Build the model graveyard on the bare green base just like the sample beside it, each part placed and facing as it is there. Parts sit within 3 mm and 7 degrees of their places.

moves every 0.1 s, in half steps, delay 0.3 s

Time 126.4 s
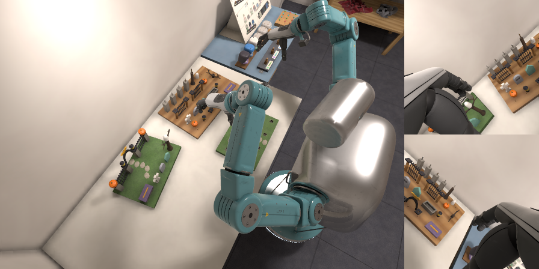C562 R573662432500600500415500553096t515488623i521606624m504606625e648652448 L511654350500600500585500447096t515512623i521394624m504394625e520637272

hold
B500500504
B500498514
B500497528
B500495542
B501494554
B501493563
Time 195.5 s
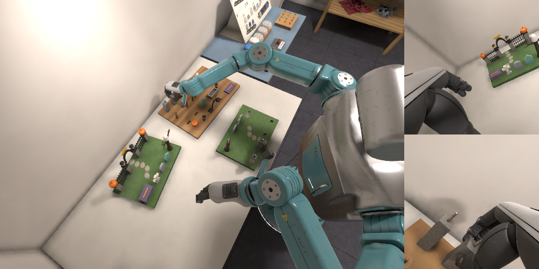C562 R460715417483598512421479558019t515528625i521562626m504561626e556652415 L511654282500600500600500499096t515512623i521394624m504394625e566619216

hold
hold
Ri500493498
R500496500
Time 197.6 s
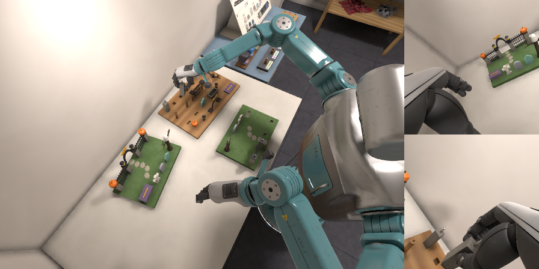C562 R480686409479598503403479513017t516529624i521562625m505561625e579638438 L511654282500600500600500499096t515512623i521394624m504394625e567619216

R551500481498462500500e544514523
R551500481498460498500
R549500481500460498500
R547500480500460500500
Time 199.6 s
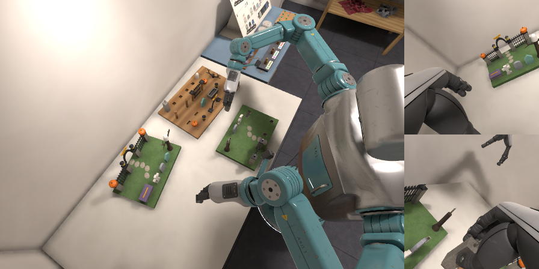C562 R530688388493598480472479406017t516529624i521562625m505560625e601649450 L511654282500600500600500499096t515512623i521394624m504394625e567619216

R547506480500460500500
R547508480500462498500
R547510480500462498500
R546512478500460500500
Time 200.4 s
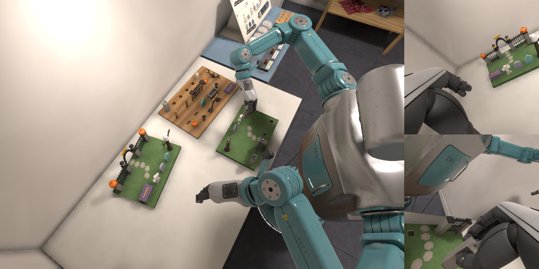C562 R551692379506598480531479407017t516529624i521562625m505561625e597648449 L511654282500600500600500499096t515512623i521394624m504394625e567619216

R547522480500462498500
R545522480500462500500
R543526481500464500500t500513497m499495499
R537530482500466500500
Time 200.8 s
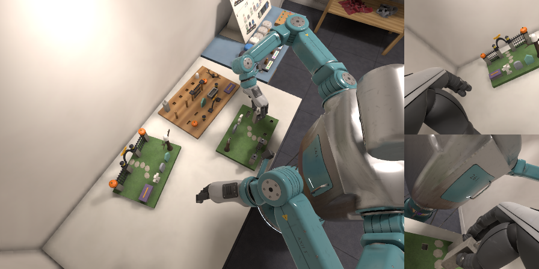C562 R561695375510598482552479417017t516529624i521562625m505560625e592648447 L511654282500600500600500499096t515512623i521394624m504394625e567619216

R534534485502468500500
R528538486502470500500e466500483
R522540489500472500500e465502481
R513534493500476500500
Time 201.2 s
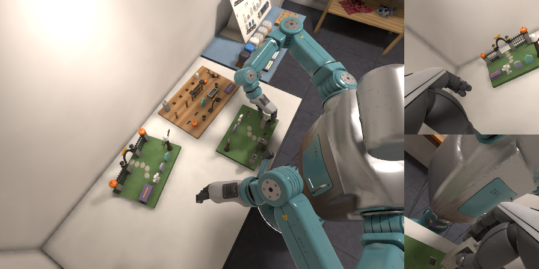C562 R569701371515598485572479434017t515529624i521562625m503561626e586649444 L511654282500600500600500499096t515512623i521394624m504394625e567619216

R505528497500484500500
R502516500500492500500
hold
hold
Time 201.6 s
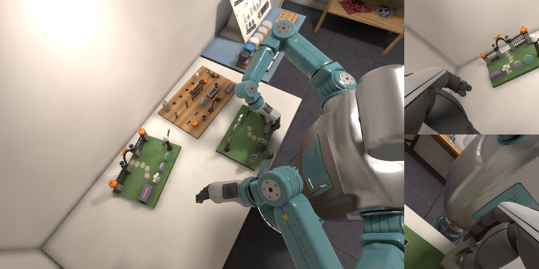C562 R573709369517598489584480449017t515529624i521562625m503561626e580650440 L511654282500600500600500499096t515512623i521394624m504394625e567619216

hold
R500500500499496504500
R502502500498488511500
R502506500498488511500
R502508500
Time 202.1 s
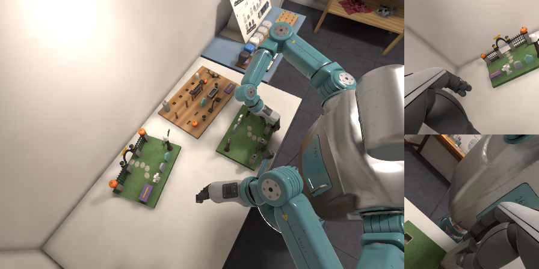C562 R574710369517598489584480450017t515529624i521562625m503561626e579650440 L511654282500600500600500499096t515512623i521394624m504394625e567619216

R500510502500498502500
R500510502
R500510500
R500512498
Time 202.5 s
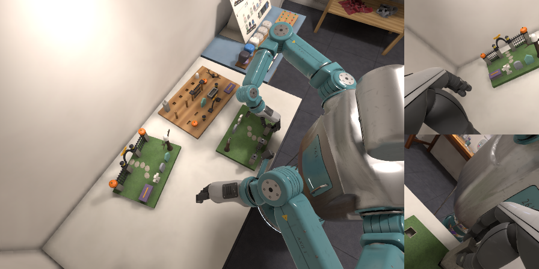C562 R574712370512599489588484456017t515529624i521562625m503561626e579650440 L511654282500600500600500499096t515512623i521394624m504394625e567619216

R500512500
R500510500
R500508500
hold
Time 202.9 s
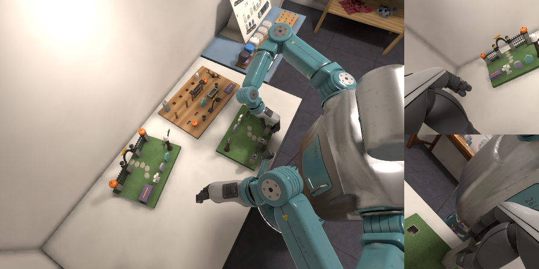C562 R574714369512599490589485456017t515529624i521562625m503561626e578651440 L511654282500600500600500499096t515512623i521394624m504394625e567619216

hold
Rt499510497i500495498m501496498
R500498500t500503499i500498499m500499499
Rt500499500i500501500m500501500
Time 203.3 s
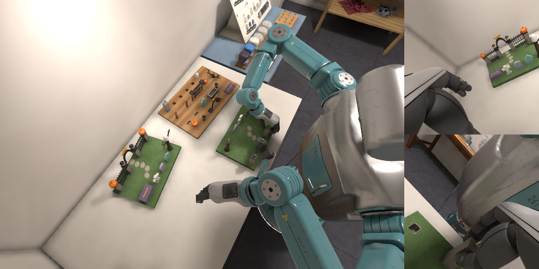C562 R574715369512599490589485456017t515529624i521562625m503561626e578651440 L511654282500600500600500499096t515512623i521394624m504394625e567619216

R500496500t500499500m500501500
R500496500t500499500i500502500m500502500
R500492500t500498500i500503500m500503500
R500478500t500495500i500506500m500507500
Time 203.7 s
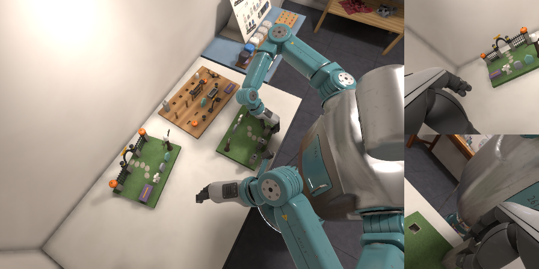C562 R574715369512599490589485456021t515527625i521563625m503562626e578651440 L511654282500600500600500499096t515512623i521394624m504394625e567619216

R500462500t500490500i500511501m500512500e507480505
R496450501500506498500t500490500i500511500m500512499e511476506
R493448504500512498500t500494500
R479458508500520500500t500498500
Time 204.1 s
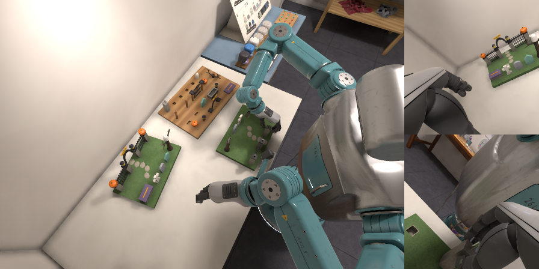C562 R574709369512599490588485456037t515520625i521572626m503572626e579649440 L511654282500600500600500499096t515512623i521394624m504394625e567619216

R464470512500528500500m501501500
R452480514500534498500
R448488517500536498500
R446492517500538500500
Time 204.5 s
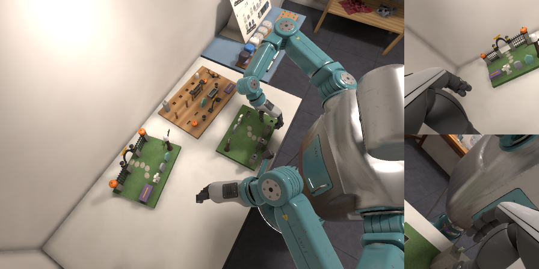C562 R568701371510599487580484442046t515516625i521577625m504577625e584647443 L511654282500600500600500499096t515512623i521394624m504394625e567619216

R446496517500538500500
R446498517500538500500e514498507
R448498517500538500500e511494504
R448498515500540500500
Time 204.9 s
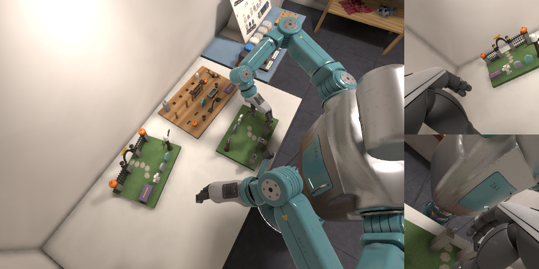C562 R558699374508599485563483424046t515516625i521577625m504577625e587647445 L511654282500600500600500499096t515512623i521394624m504394625e567619216

R450500515500540500500
R452502516500538500500
R452502516500538500500
R452500516500538500500
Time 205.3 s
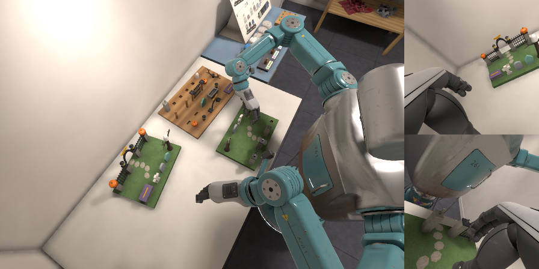C562 R546699378504598483536483408046t515516625i521577625m504577625e590647446 L512654282500600500600500499096t515512623i521394624m504394625e567618216

R454500514500538500500
R452500514500538500500
R454500514500538500500
R454500516500538500500
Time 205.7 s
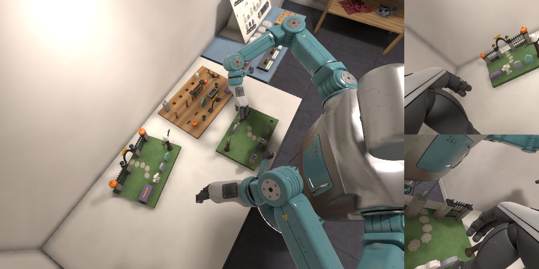C562 R536699381499598483509483402046t515516625i521577625m504577625e591648447 L511654282500600500600500499096t515512623i521394624m504394625e567618216

R454500514500538500500
R454500514500540500500
R456500513498540500500e502492502
R456500513498538502500
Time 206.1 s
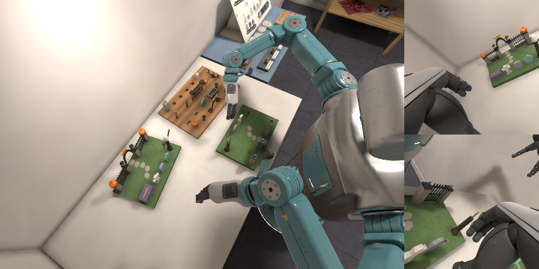C562 R527699384496598483485483403046t515516625i521577625m504577625e592648447 L511654282500600500600500499096t515512623i521394624m504394625e567618216

R454500514500538502500
R454498514500538500500
R456500513500538500500
R456500513500538500500
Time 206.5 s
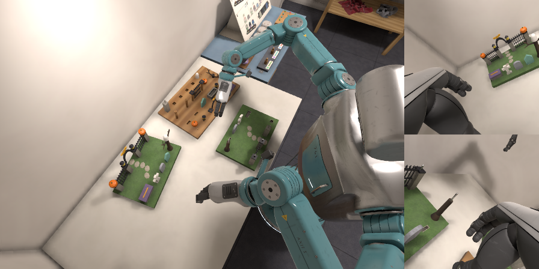C562 R517699387491598485458482411046t515516625i521577625m504577625e593647447 L511654282500600500600500499096t515512623i521394624m504394625e567619216

R456500513500538502500
R456500513498540502500
R455500511498540500500
R453500512500538500500
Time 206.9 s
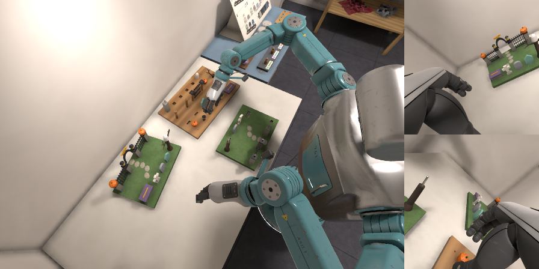C562 R507699390487598488435482426046t515516625i521577625m504577625e591645446 L511654282500600500600500499096t515512623i521394624m504394625e567619216

R454500514500538500500
R454500514500540500500e477496487 Le500500500
R454500514500540500500
R452500514498540502500
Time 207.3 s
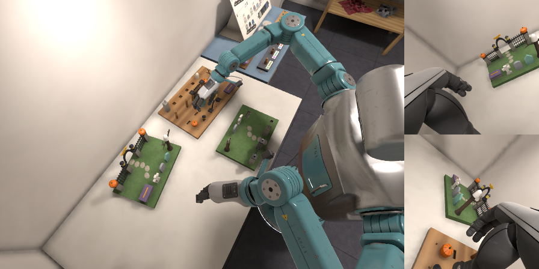C562 R497699393484598491417482447046t515516625i521577625m504577625e587642444 L511654282500600500600500499096t515512623i521394624m504394625e567619216

R450498515498540502500
R452500514500538500500
R452500514500538500500
R452500514500540502500
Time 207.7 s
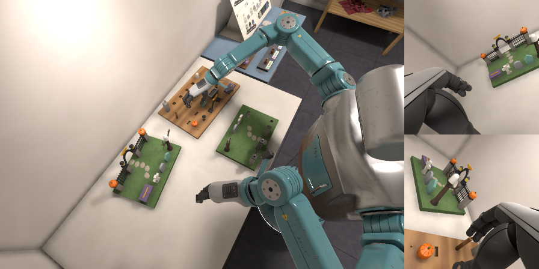C562 R487699396481598495406481473046t515516625i521577625m504577625e581641440 L511654282500600500600500499096t515512623i521394624m504394625e567619216

R450500515500540502500
R448500513500538502500
R448500513500538502500
R448500515500540502500
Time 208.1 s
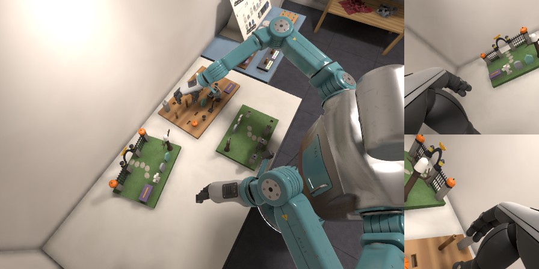C562 R477699399481598501402481500046t515516625i521577625m504577625e573641434 L511654282500600500600500499096t515512623i521394624m504394625e567619216

R446500515500540502500e452500445
R444504516500538500500e450504437
R444504516500538500500e451510431
R446508515500536502500
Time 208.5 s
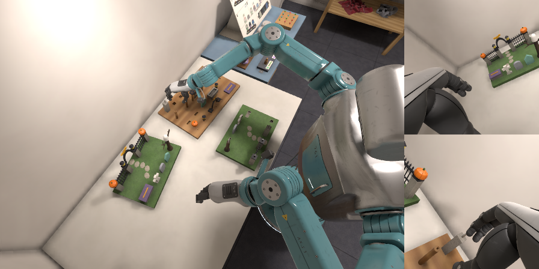C562 R466699403481598506406480528046t515516625i521577625m504577625e563641424 L511653282500600500600500499096t515512623i521394624m504394625e567619216

R450512515500534502500
R463516510500526502500
R478516505502518502500
R492510502
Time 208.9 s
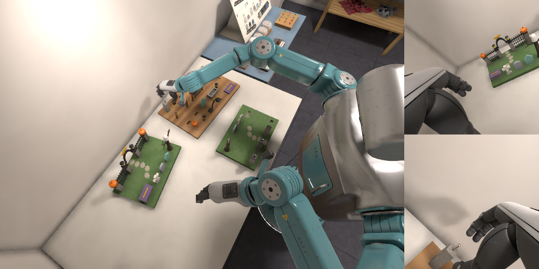C562 R453701406483598511418480554046t515516625i521577625m504577625e553645409 L511654282500600500600500499096t515512623i521394624m504394625e567619216

hold
R500500502500500500500
hold
hold
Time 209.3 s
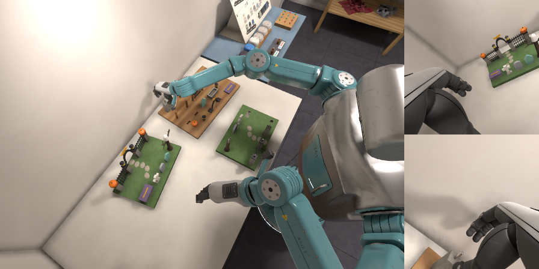C562 R452703407483598513421479558046t515516625i521577625m504577625e550649403 L511654282500600500600500499096t515512623i521394624m504394625e567619216

R500522498t500504500i500498500m500497500
R500542498t500506500i500496500m500495500
R500554498i500496500m500495500
R500550498t500505500i500496500m500495500
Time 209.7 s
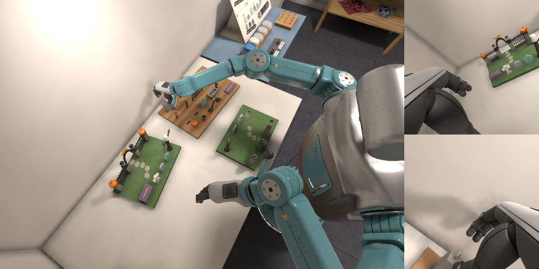C562 R452704407484598512421479558045t515517625i521577625m504577625e550649403 L511653282500600500600500499096t515512623i521394624m504394625e567619216

R500536500t500505500i500496500m500495500
R498518500t500505500i500496500m500495500
R500508500t500505500i500496500m500495500
R500502500t500505500i500496500m500495500
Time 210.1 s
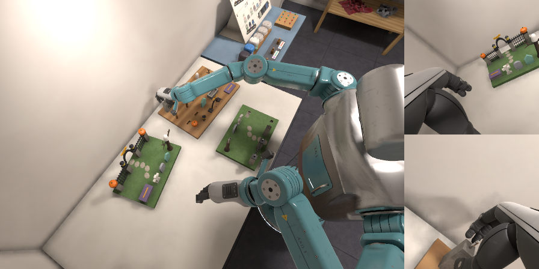C562 R452714406484598512421480558032t515523625i521571625m504570625e549655401 L511654282500600500600500499096t515512623i521394624m504394625e567619216

Rt500505500i500496500m500495500
Rt500505500i500496500m500495500
Rt500500499i500496501m499500500
Rt500502499i500501500m500499499
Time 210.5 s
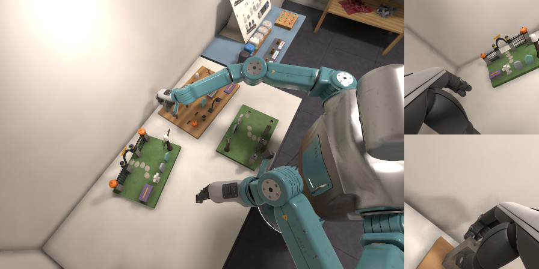C562 R452715406484598512421479558021t515529625i521566625m504564626e549656401 L511654282500600500600500499096t515512623i521394624m504394625e567619216

Rt500507498i500498499m500497499
Rt501512497i500496498m500496498
Rt501514497i500493498m500495499
Rm500495498
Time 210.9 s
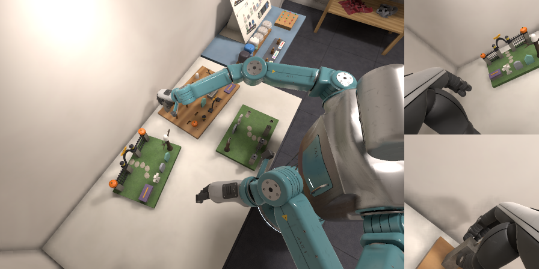C562 R452715406484598512421479558019t515530624i521565625m504563626e549656401 L511654282500600500600500499096t515512623i521394624m504394625e567619216

hold
hold
R500484500
R500466500
R502448500500494502500e508462521
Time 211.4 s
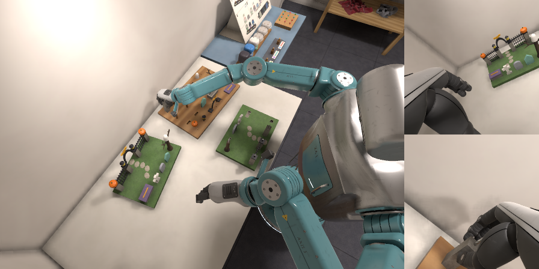C562 R452715406484598512421480558018t515531625i521564625m504563625e549656401 L511654282500600500600500499096t515512623i521394624m504394625e567619216

R508442498500486500500e518454535
R520444500500478500500e526450554
R534454497500470500500e537456570
R548462496500466500500
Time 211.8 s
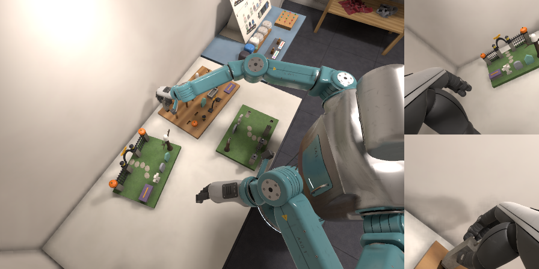C562 R452706406483598512419479554018t516531625i521564625m504563625e551649405 L511654282500600500600500499096t515512623i521394624m504394625e567619216

R556468492498464500500
R561474491498462498500
R563480491500460498500
R564484493500460500500
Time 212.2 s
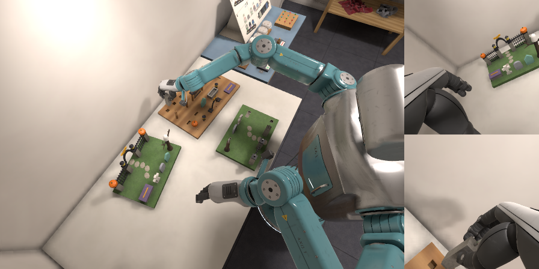C562 R461697405480598508408478534018t516531625i521564625m504563625e560641421 L511654282500600500600500499096t515512623i521394624m504394625e567619216

R562488493500460500500
R560490494500460498500
R560492492498458498500e556498541
R560494494498460498500
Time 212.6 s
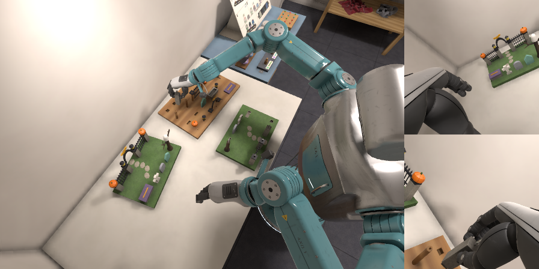C562 R473694403478598503403478510018t516531625i521564625m504563625e573640434 L511654282500600500600500499096t515512623i521394624m504394625e567619216

R560494494500460500500t500512496i499493498
R558496494500460500500
R556496492500460498500
R558498492500460498500
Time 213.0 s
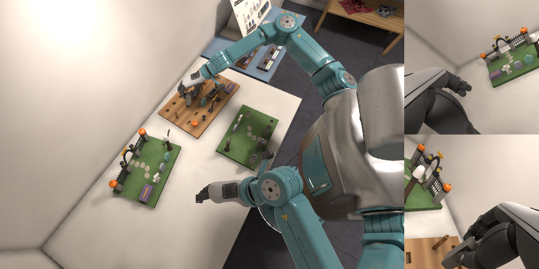C562 R486692402479598496404479482018t516531625i521564625m504563625e584641442 L511653282500600500600500499096t515512623i521394624m504394625e567618216

R558498494500460500500
R556498494500460500500
R554500495500460498500
R556500492500460498500
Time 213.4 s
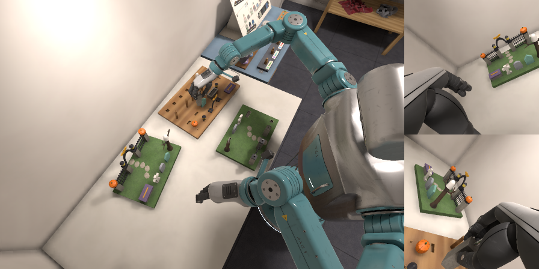C562 R499691400481598490415479452018t515531624i521564625m504563625e593645447 L511654282500600500600500499096t515512623i521394624m504394625e567619216

R556500492500460500500
R556500492500458500500
R554500493500458500500
R554500495502460500500
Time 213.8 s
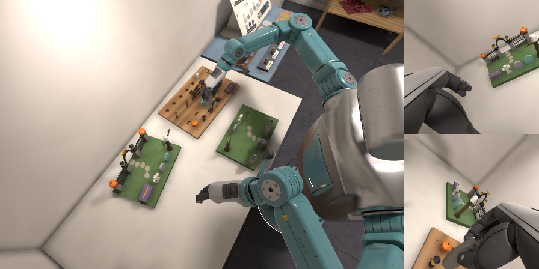C562 R510691398485598485430479432018t515531624i521564625m504563625e600648450 L511654282500600500600500499096t515512623i521394624m504394625e567618216

R556500492502460500500
R556502492500460498500
R554502493500460498500t499512497
R554502493500460498500
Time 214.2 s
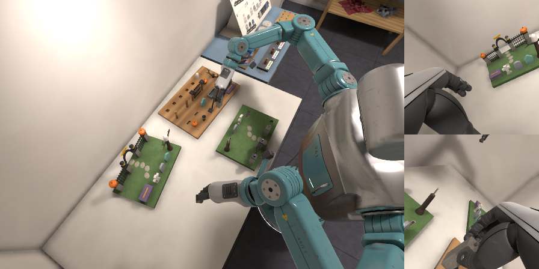C562 R522691397489598482453479414018t515531624i521564625m504563625e603650451 L511654282500600500600500499096t515512623i521394624m504394625e567618216

R556502492500460500500
R556504492500460500500
R556504492500462500500
R555504490500460498500
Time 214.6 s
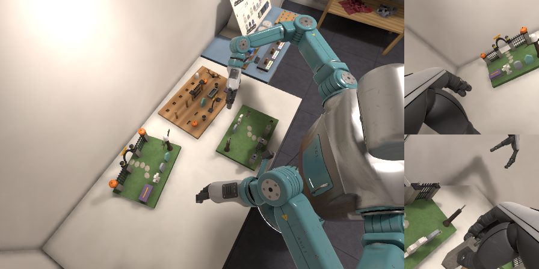C562 R535692395496598479483479404018t514531625i521564625m504563625e605651451 L511654282500600500600500499096t515512623i521394624m504394625e567618216

R556504492502460498500
R558506492502460498500
R557506490500460500500
R557508490500460500500
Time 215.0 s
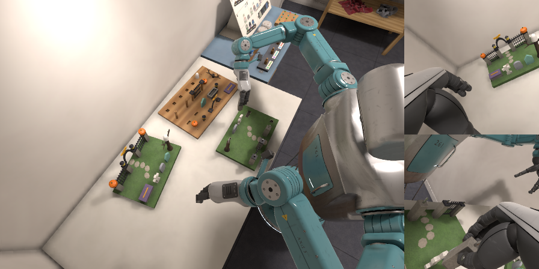C562 R547693393502598479511479403018t514531625i521564625m504563625e605651451 L511654282500600500600500499096t515512623i521394624m504394625e567618216

R558510492500462500500
R560512492500462498500
R561512491500460498500
R561516489500460500500
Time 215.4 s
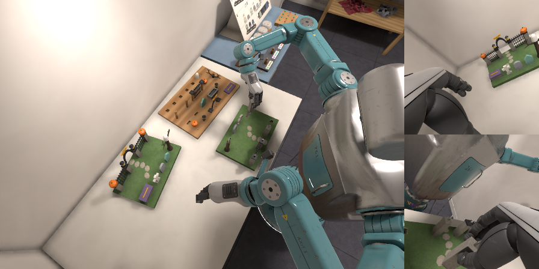C562 R558694391507598481536480409018t514531625i521564625m504563625e606652451 L511654282500600500600500499096t515512623i521394624m504394625e567618216

R559520490500460500500
R557526490500462500500e494496499 Le502500500
R555532490500462500500
R545538492500464500500
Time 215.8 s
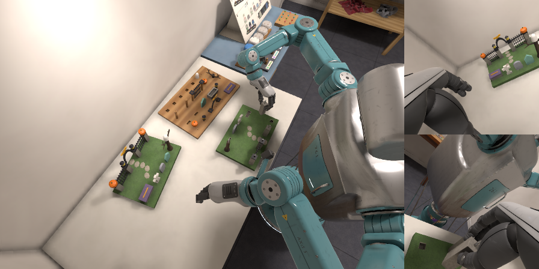C562 R571697389512598483560479423018t514531625i521564625m504563625e606652451 L511654282500600500600500499096t515512623i521394624m504394625e567618216

R538542494500468498500
R522538497500476498500
R510530498500484500500
R504516499500490500500
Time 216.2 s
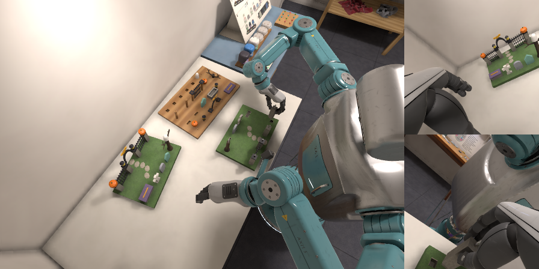C562 R582705388516598487578480442018t514531625i521564625m504563625e604652451 L511653282500600500600500499096t515512623i521394624m504394625e567618216

hold
hold
hold
R498500500503500504500t501512496
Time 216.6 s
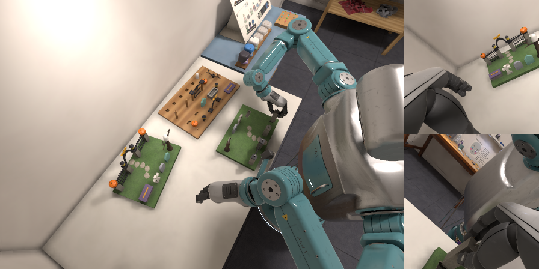C562 R584710388518598489584479451018t514531625i521564625m504563625e601653450 L511654282500600500600500499096t515512623i521394624m504394625e567618216

R498504502506496509500
R500506502506494511500
R502508500
R500510500
R500512500
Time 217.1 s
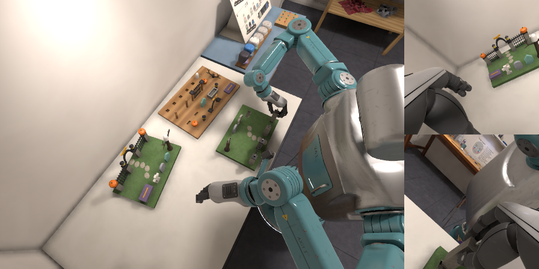C562 R584711388513599492586485452018t514531624i521564625m504563625e601653450 L511654282500600500600500499096t515512623i521394624m504394625e567618216

R500512500
R500500500
hold
hold
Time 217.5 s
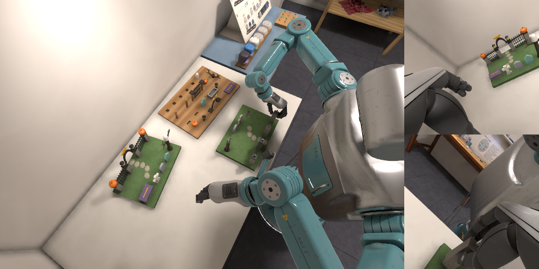C562 R584712388513599493587485452017t515531624i521564625m504563625e601653450 L511653282500600500600500499096t515512623i521394624m504394625e567618216

hold
hold
hold
R500492500
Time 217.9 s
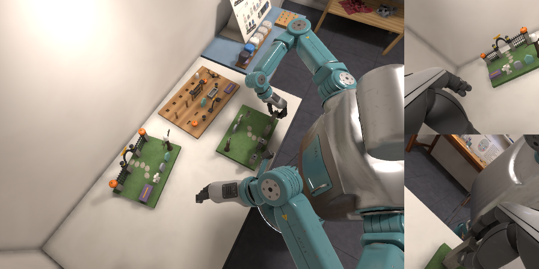C562 R584712388513599493587485452018t515531624i521564625m504563625e601653450 L511654282500600500600500499096t515512623i521394624m504394625e567618216

R500488500
R500490500
hold
hold
hold
